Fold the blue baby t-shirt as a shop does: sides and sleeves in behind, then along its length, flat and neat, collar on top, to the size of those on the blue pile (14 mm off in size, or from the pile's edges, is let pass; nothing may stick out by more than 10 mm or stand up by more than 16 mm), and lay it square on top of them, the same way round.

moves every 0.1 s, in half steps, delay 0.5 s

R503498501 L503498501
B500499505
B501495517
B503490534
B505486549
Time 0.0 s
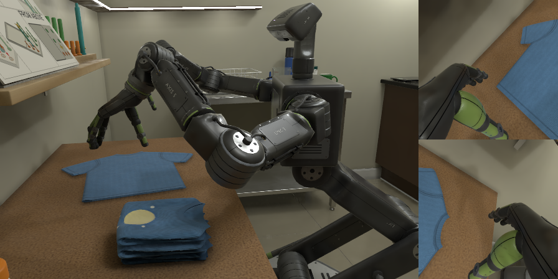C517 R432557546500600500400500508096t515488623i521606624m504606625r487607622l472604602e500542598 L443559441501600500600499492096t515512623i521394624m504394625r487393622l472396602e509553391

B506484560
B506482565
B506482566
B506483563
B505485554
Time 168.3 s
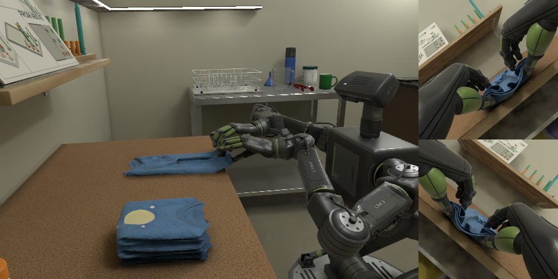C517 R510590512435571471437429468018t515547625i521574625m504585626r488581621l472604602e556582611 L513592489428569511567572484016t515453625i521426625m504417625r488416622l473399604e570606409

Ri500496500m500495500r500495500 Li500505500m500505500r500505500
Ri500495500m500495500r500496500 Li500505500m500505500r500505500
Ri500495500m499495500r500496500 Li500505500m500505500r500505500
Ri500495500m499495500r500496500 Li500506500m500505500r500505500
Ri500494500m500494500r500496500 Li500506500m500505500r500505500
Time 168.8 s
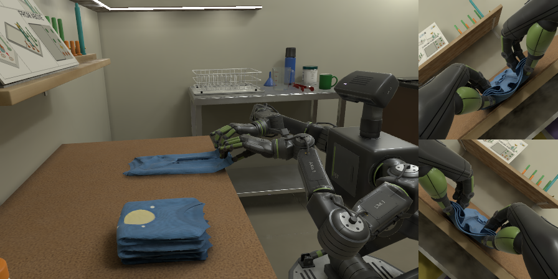C517 R510590512435571471437429468010t515547625i521567625m504578626r488573621l472604602e556582611 L513592489428569511567572484008t515453625i521434625m504425625r488424622l473399604e570606409

Ri500494500m500494500r500496500 Li500507499m500505500r500505500
Ri500493500m500494500r500496500 Li500508499m500505500r499505500
Ri500492499m500494500r500496500 Li500508499m500505500r499505500
Ri500491499m500494500r500496500 Li500503499m500505500r500505500
Ri500494499m500494500r500496500 Lm500506500r500505500
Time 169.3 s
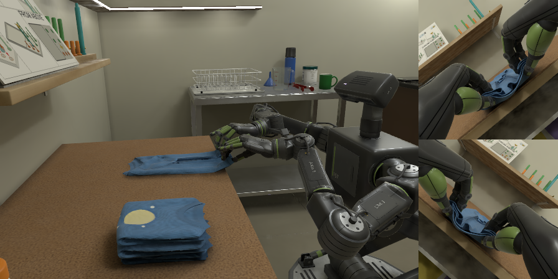C517 R510590512435571471437429468005t515546625i521562626m504569626r488567621l472604602e556582611 L513592489428569511567572484004t515455625i521439626m504433625r488431622l473399604e570606409

Rm500494500r500496500 Lm500506500r500505500
Ri499497498m500494499r500496500 Lm500506500r500505500
Rm500493499r500496500 Lm500507499r500506500
Rm500493499r500496500 Lm500508499r500506500
Ri500496499m500493499r500496500 Lm500508499r500506500
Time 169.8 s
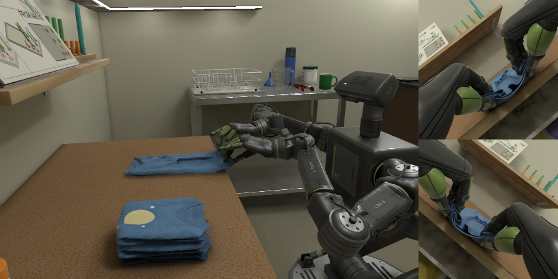C517 R510590512435571471437429468001t514542626i522557627m504560626r488560621l472604602e556582611 L513592489428569511567572484002t515457626i521441626m504440626r488439622l472399604e570606409

Rm501492499r500496500 Lm501508498r500506500
Rt501510497i500495498m501496498r500494500 Lt500490497i499506498m501504497l499501501
Rt501517495i499491497m501495497r500494500 Lt501483494i499509497m501505496
Rt502524492i499488496m501493496l500499500 Lt502477492i499512496m500507496l500501501
Rt502524491 Lt502477491i499512496
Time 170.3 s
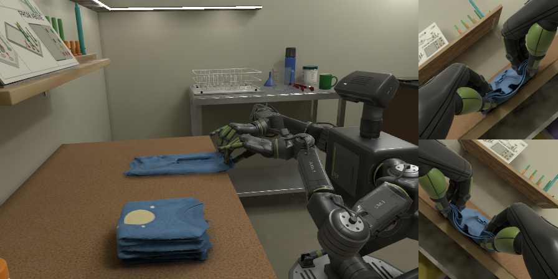C517 R510590512435571471437429468000t515541626i521558626m503555627r488554621l472604602e556582611 L513592489428569511567572484000t515458626i521441626m503446627r488448622l473399604e570606409

Ri499487495
Rl500501500 Ll500501501
Rl501483507 Ll500501501
Rl501500500
Rl500502499
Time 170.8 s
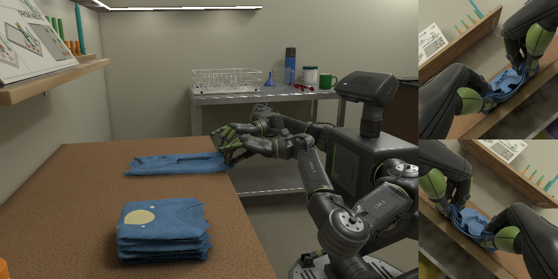C517 R510590512435571471437429468000t515543626i521558627m504555627r488547622l472603603e556582611 L513592489428569511567572484000t516457626i521442626m503446627r488452622l472401605e570606409

Rl500493502 Ll500502501
Rl500501499
Rl500499500
Rl500492502 Ll500501500
hold
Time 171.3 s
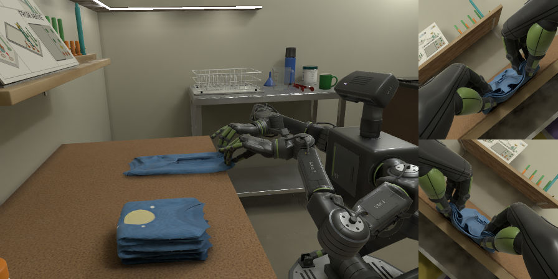C517 R510590512435571471437429468000t515543626i521557626m504555627r488547621l472600604e556582611 L513592489428569511567572484000t516456625i521442626m503446627r488452622l473404606e570606409

Ll500499500
Rl501496501 Ll500507502
hold
Ll500506502
Ll500502501
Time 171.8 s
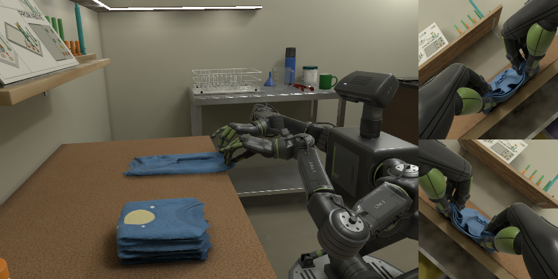C517 R510590512435571471437429468000t515543626i521558626m504555627r488547621l472591608e556582611 L513592489428569511567572484000t516456625i521442626m503446627r488452622l473406607e570606409

hold
hold
Ll500499500
hold
L503496501502500499500
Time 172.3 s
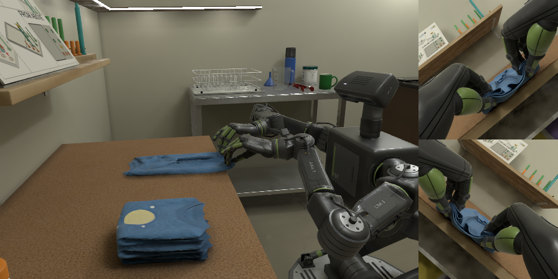C517 R510590512435571471437429468000t515543626i521558626m504555627r488547621l473584609e556582611 L513592489428569511567572484000t516456625i521442626m503446627r488452622l472413609e570606409

R507496501497500499500 L507496501l500499500
R512494503 L513494500502500499500l500498499
R515492504497500499500 L518492500503500496500e500488500
R517490503496500497500 L518490500503500496500e500486500
R520492504 L518490500504500498500e500490500
R520492504498500496500 L521490501504500498500
R520490504498500496500 L522490500505500496500
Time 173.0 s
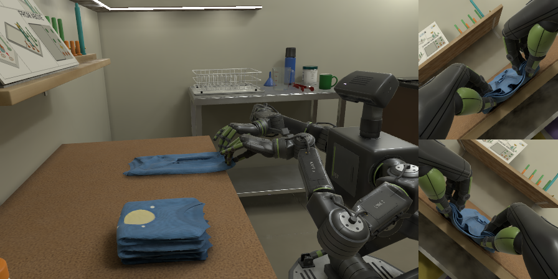C517 R511589513436571470437429469000t515543626i521558626m504555627r488547621l473584609e557582611 L514591489429569512568572485000t516456625i521442626m503446627r488452622l472412609e570605409

R521488503498500496500e507484506 L523490502504500494500
R521492503497500495500 L521490503502500495500
R521490503497500495500 L521488503505500496500
R520490504497500495500 L523490502505500496500
R520490504497500495500 L522490500504500494500
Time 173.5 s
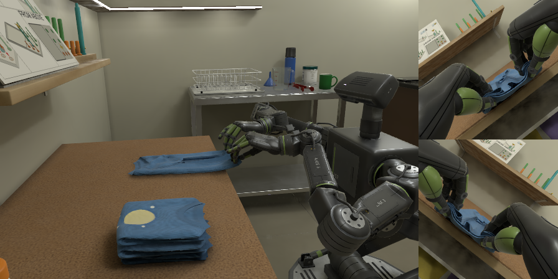C517 R516587514438572468435430470000t515543626i521558626m504555627r488547621l473584609e558581613 L520589490431571514570570488000t516456625i521442626m503446627r488453622l472413610e570603409

R520490504499500494500 L521490501504500494500
R519490502499500494500 L521488501504500494500
R519490502499500494500 L519488502504500494500
R518490500498500492500 L519490502502500495500
R516490501498502492500 L517492503501500493500
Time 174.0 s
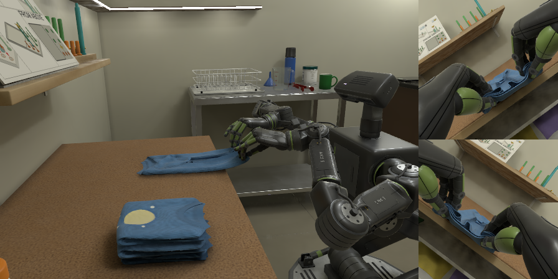C517 R521585515441574466431433472000t515543626i521558626m504555627r488547621l473584609e560578614 L526587490435574517574567490000t516456625i521442626m503446627r488453622l472413610e569600410

R514492502499502494500 L516490501504500494500
R512492501500500496500 L513490500502500495500
R510492502500500496500 L511494499500500496500
L507496501501500497500
hold
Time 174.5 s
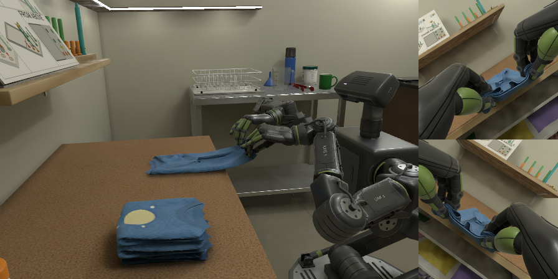C517 R526583515446577466427437473000t515543626i521558626m504555627r488547621l473584609e561575614 L531585491439577519577563492000t516456625i521442626m503446627r488453622l472413610e568597412

hold
hold
R502498499
hold
R502490499e503490501 L502490499e501488497
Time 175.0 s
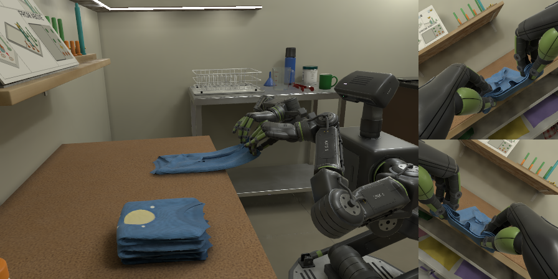C517 R528582516449579466425440474000t515543626i521558626m504555627r488547621l473584609e562574614 L533584491442579520579560493000t516456625i521442626m503446627r488453622l472413610e567595413

R502476499e503476501 L502476499e501474497
R502460499e501464502 L502460499e500464500
R502450499e500458500 L500450500e499456503
R500452500e500458500 L500452500e498456501
R500454500e500458500 L502456499e500458500
R502458499e501458502 L502458499e500460500
R502460499e500460500 L500460500e500462500
